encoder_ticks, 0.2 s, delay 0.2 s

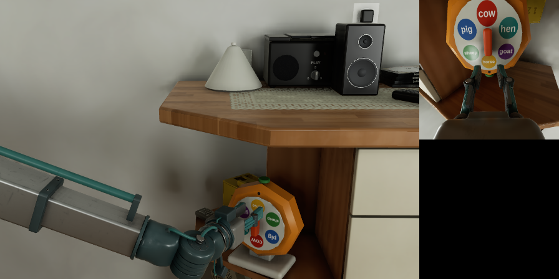R joints 1 68 150 150 -80 61 66, 875 187 176, 52 86 -3, -86 52 0, 33. Torso joints 478. Camera 810 -688 616, -3 96 -29, 100 3 -1
2055,2826,150,150,1142,2742,2798,33,478

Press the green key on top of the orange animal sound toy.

2032,2924,141,141,989,2688,2966,33,478
